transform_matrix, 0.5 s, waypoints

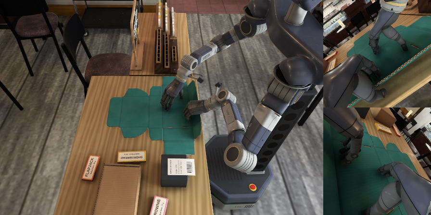R 444 -76 815, 2 2 -100, 70 71 3, 96, tips 15 -11 122, 21 106 124, 4 106 125, -13 107 122, -28 104 102. L 360 9 825, 11 -16 -98, -98 17 -14, 28, tips 15 -17 124, 21 -62 125, 4 -58 125, -12 -58 122, -28 -65 110. Base. Camera 547 828 1843, -2 -65 -76, -100 3 0
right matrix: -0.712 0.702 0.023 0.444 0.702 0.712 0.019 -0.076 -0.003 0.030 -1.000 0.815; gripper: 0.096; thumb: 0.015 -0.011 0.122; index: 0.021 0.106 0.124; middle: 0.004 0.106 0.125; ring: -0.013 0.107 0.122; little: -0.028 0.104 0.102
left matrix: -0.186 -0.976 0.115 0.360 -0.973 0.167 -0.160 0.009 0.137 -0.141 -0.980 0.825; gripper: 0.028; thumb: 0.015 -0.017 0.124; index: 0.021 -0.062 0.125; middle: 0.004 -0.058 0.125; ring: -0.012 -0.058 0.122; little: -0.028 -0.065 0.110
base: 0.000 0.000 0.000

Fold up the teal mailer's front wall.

right matrix: -0.711 0.703 0.011 0.444 0.703 0.711 0.012 -0.077 0.001 0.017 -1.000 0.809; gripper: 0.086; thumb: 0.015 -0.008 0.123; middle: 0.004 0.103 0.126
left matrix: -0.185 -0.981 0.061 0.355 -0.969 0.172 -0.175 0.011 0.162 -0.091 -0.983 0.823; gripper: 0.019; index: 0.021 -0.053 0.125; middle: 0.004 -0.051 0.125; ring: -0.012 -0.051 0.122; little: -0.028 -0.053 0.110
